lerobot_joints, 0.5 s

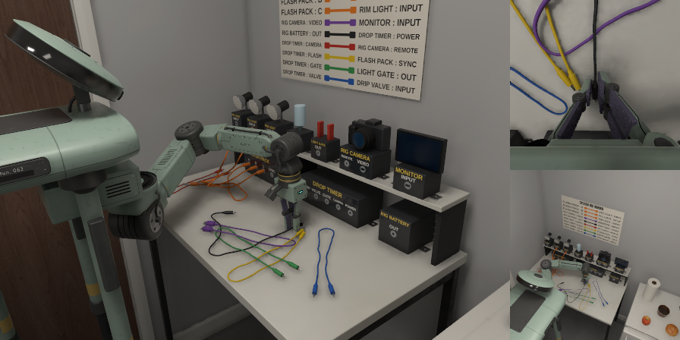R joints -43 106 79 116 -105 -92 -76, 643 -130 20, 8 0 -100, -2 100 0, 10. Torso joints 573. Base. Camera -27 -970 630, 50 78 -37, 83 -56 -6
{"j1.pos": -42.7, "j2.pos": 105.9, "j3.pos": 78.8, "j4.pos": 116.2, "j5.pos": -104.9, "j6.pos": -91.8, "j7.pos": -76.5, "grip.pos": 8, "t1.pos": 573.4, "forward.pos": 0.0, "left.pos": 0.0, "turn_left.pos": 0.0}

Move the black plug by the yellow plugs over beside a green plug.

{"j1.pos": -41.4, "j2.pos": 107.7, "j3.pos": 74.0, "j4.pos": 115.6, "j5.pos": -108.8, "j6.pos": -94.5, "j7.pos": -69.4, "grip.pos": 0, "t1.pos": 573.2, "forward.pos": 0.0, "left.pos": 0.0, "turn_left.pos": 0.0}
